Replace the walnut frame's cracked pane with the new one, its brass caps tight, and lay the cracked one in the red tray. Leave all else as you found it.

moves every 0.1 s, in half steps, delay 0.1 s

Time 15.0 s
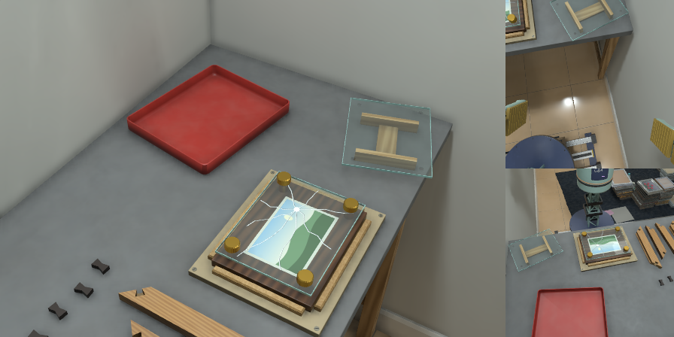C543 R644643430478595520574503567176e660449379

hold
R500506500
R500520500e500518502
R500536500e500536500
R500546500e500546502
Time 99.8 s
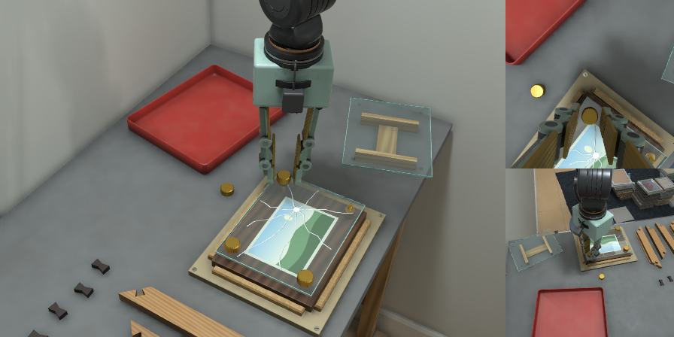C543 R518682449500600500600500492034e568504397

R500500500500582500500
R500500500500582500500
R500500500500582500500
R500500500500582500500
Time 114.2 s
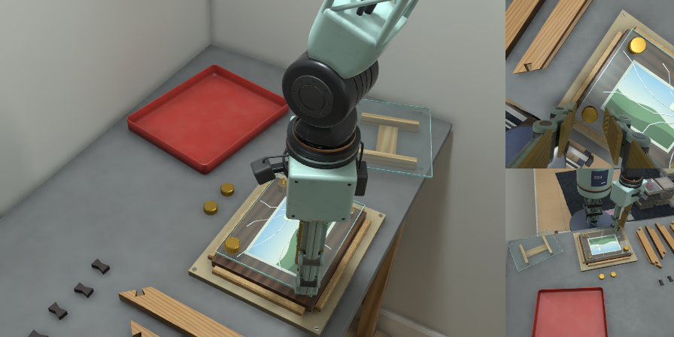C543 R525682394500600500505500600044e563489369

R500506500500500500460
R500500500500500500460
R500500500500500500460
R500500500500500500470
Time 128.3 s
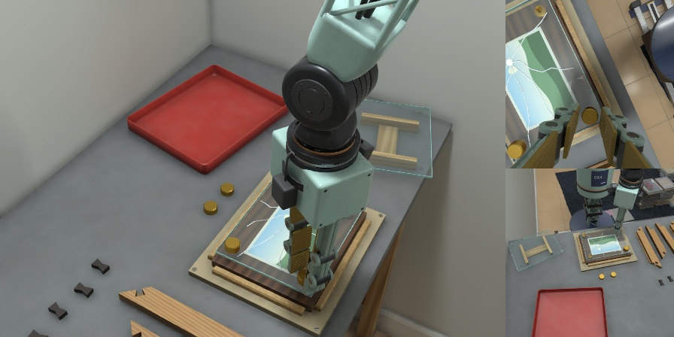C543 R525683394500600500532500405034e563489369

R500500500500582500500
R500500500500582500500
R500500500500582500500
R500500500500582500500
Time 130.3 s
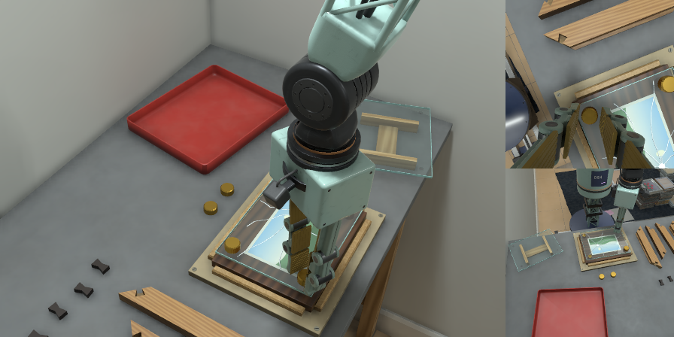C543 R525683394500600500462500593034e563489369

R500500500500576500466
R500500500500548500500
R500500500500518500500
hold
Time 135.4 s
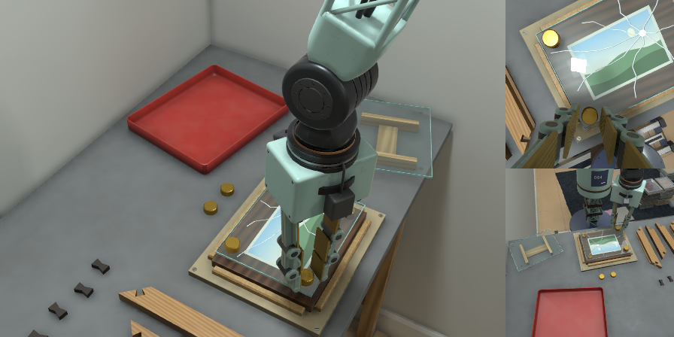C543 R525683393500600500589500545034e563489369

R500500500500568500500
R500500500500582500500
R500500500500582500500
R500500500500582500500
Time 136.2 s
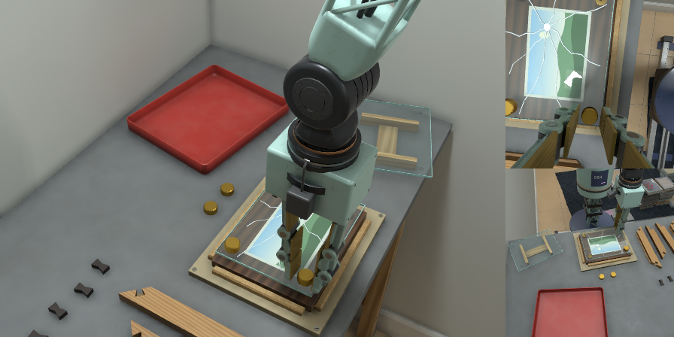C543 R525683393500600500576500435034e563489369

R500500500500582500500
R500500500502582500500
R500500500502582500500
R498500500500582500500
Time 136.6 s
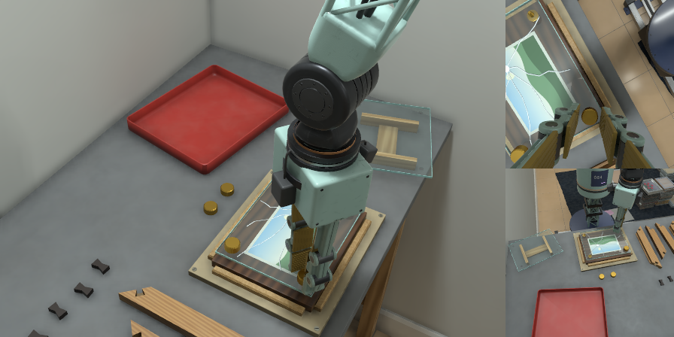C543 R525683393500600500525500403034e563489368

R500500502500582500500
R500500500500582500500
R500500500500582500500
R500498500500582500500
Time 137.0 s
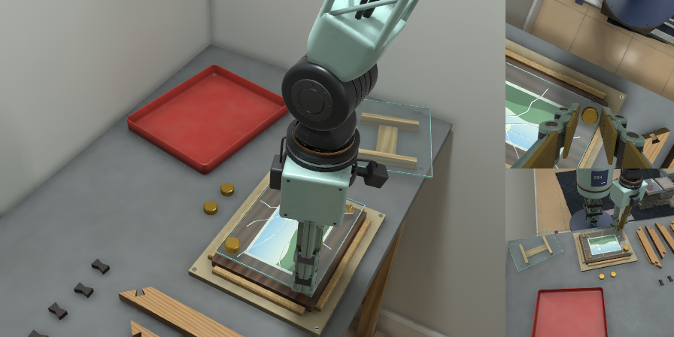C543 R525683394500600500464500407034e563489369

R500500500500582500500
R500500500500582500500
R500500500500582500500
R500500500500580500500
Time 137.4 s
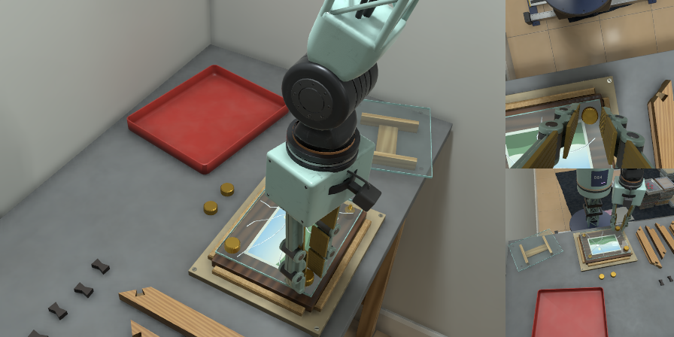C543 R525682394500600500417500445034e563489369

R500500500500582500500
R500500500500582500500
R500500500500582500500
R500500500500582500500
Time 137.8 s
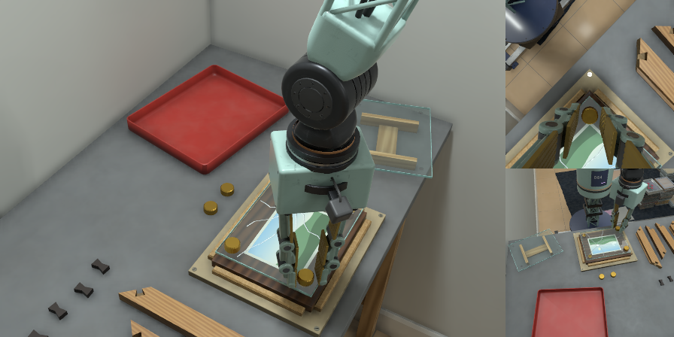C543 R525682394500600500400500503034e563489369

R500500500500582500500
R500500500500580500500
R500500500500580500500
R500500500500582500500
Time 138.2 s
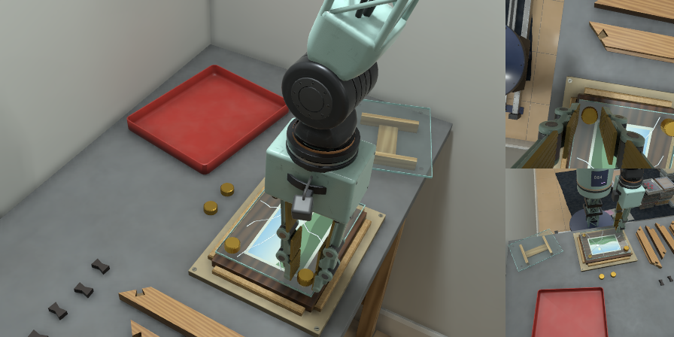C543 R525682394500600500420500560034e563489369

R500500500500582500500
R500500500500582500500
R500500500500582500500
R500500500500582500500
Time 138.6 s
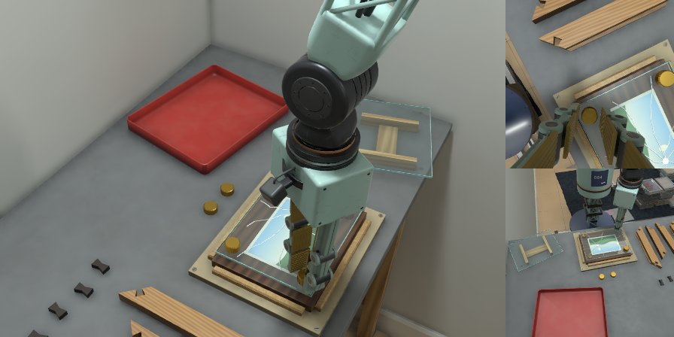C543 R525682394500600500462500593034e563489369

R500500500502576500466
R500500500502548500500
hold
hold
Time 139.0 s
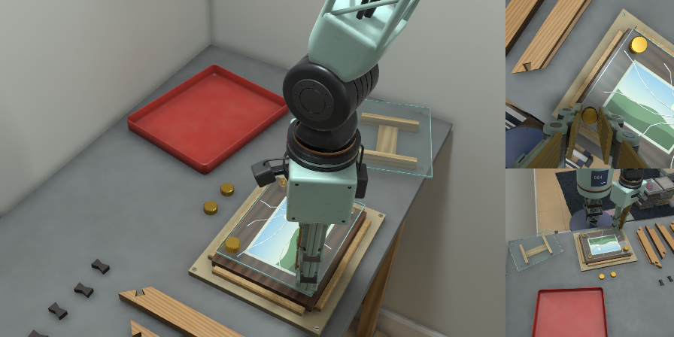C543 R525682394500600500506500600025e563489369

hold
hold
R500500500500466500500
R500500500500432500500
R500500500500418500500
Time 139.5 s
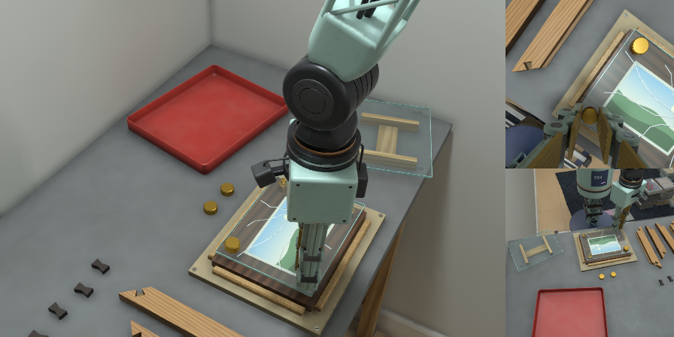C543 R525682394500600500489500599024e563489369

R500500500500418500500
R500500500500418500500
R500500500500418500500
R500500500500418498500
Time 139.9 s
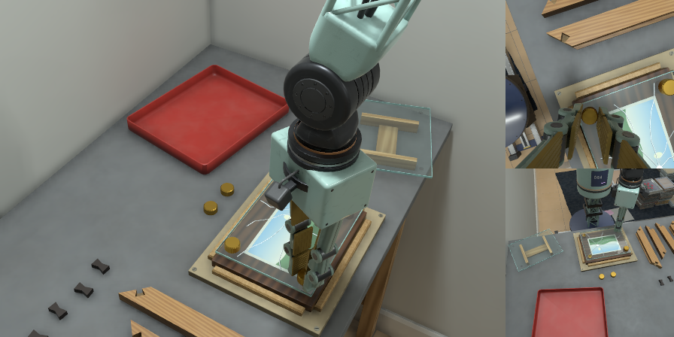C543 R525682394500600500433500574024e563489369

R500500500500418498500
R500500500500418500500
R500500500498418500500
R500500500498418500500
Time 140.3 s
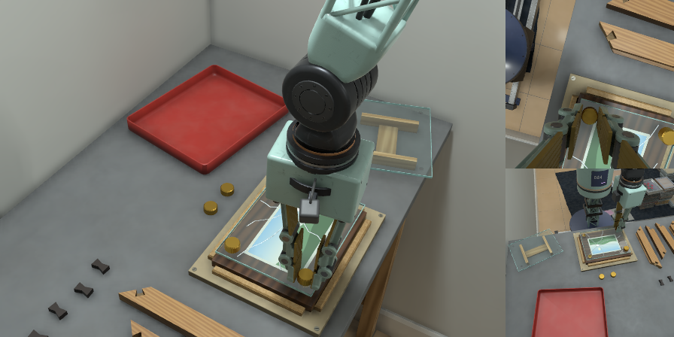C543 R525682394500600500402500522024e563489369

R500500500500418500500
R500500500502418500500
R500500500500418500500
R500500500500418500500
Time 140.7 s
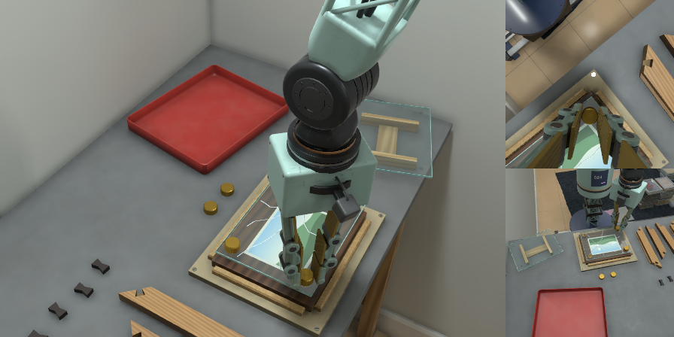C543 R525682394500600500408500461024e563489369

R500500500500418500500
R500500500500418500500
R500500500500420500500
R500500500500418498500
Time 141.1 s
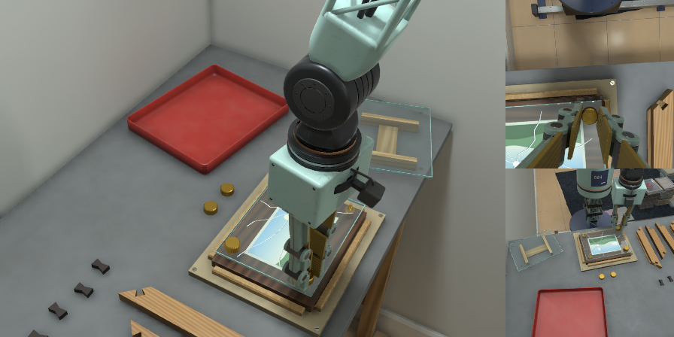C543 R525682394500600500441500420024e563489369

R500500500500418500500
R500500500500418500500
R500500500500418500500
R500500500500418500500
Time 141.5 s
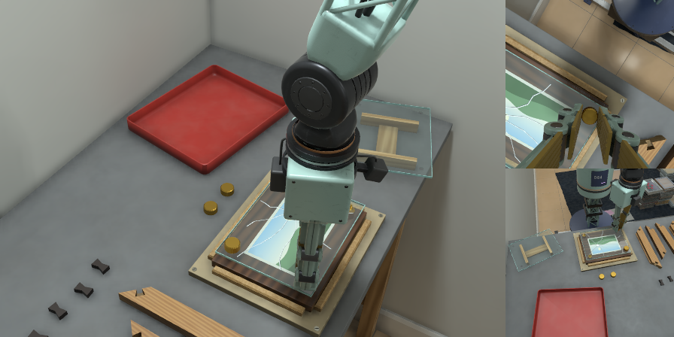C543 R525682394500600500506500400024e563489369

R500500500500418500500
R500500500500418500500
R500500500500418500500
R500500500500418500500
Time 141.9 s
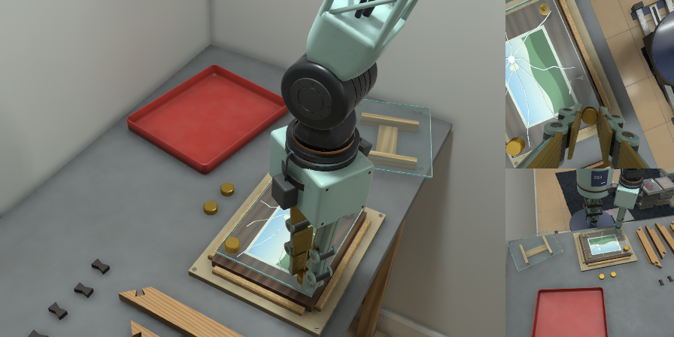C543 R525682394500600500562500422024e563489368

R500500500500418500500
R500500500500418500500
R500500500500418500500
R500500500500418500500
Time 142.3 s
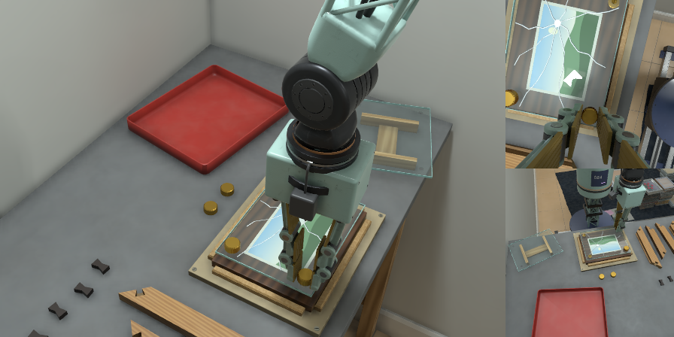C543 R525682393501600500596500472024e563489368

R500500500500418500500
R500500500498420500500
R500500500498424500510
R500500500500452500509
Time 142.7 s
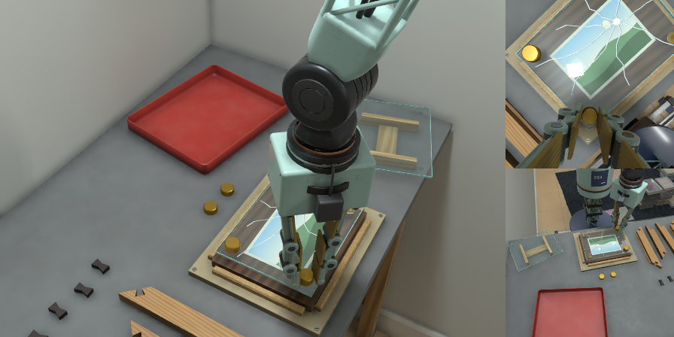C543 R525682393500600500595500532024e563489369

hold
R500500500500498500500
hold
hold
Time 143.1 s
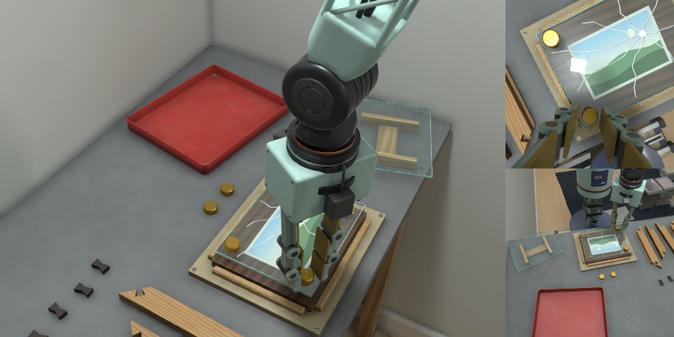C543 R525682393500600500589500546034e563489369

R500500500500536500500
R500500500500570500500
R500500500500582500500
R500500500500582500500
